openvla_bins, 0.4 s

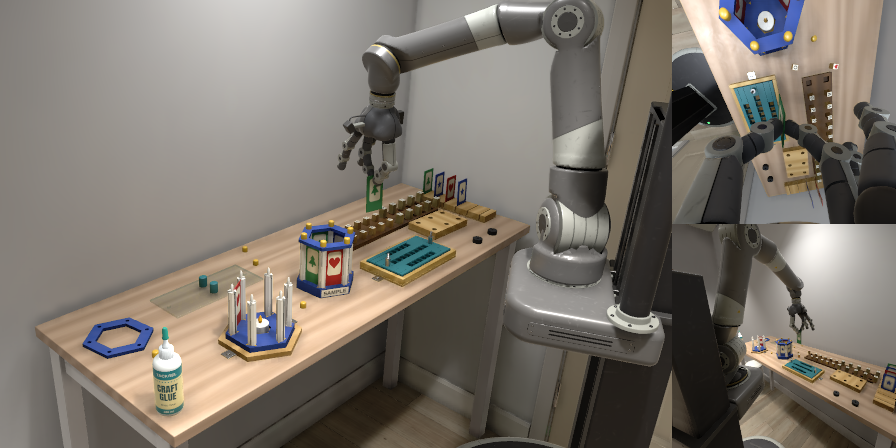R 93 -117 1641, -6 88 47, -56 -42 71, 0, tips 0 -12 176, 30 95 176, 0 8 178, -30 95 176. Base. Camera 788, 4 -91 -40

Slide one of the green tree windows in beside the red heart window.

78 143 73 129 138 131 0 128 128 128 128 128 128 128 128 128 128 128 128 128 128 128
